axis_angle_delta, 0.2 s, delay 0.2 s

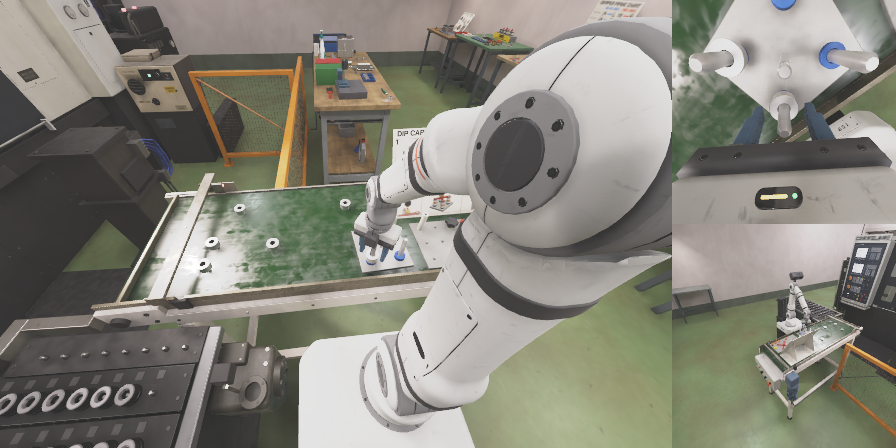R 362 0 61, -1 0 -100, -60 -80 1, 54. Base. Head -6 48. Camera 4 142 597, 66 -7 -74, -10 -100 0

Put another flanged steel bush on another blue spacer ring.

position: 2.7 0.5 8.0; rotation: 0.00 -0.08 1.00 2.9
